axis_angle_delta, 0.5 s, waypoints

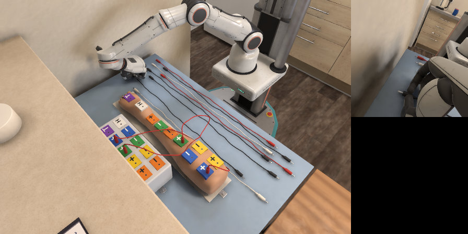R 564 -339 -3, -1 -26 -96, -100 2 0, 0, tips 25 52 154, 26 78 156, 9 61 95, -14 58 85, -30 58 77. Base. Camera 1013 553 860, -39 -48 -79, -74 67 -3

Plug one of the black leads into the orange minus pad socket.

position: 1.2 5.5 5.8; rotation: 0.70 -0.66 -0.26 10.0; gripper: 0.0; thumb: 0.1 1.1 -0.4; index: 0.2 -1.0 -0.5; middle: 0.0 0.3 -0.5; ring: -0.1 0.3 -0.5; little: 0.0 0.1 -0.4
base: 0.0 0.0 0.0
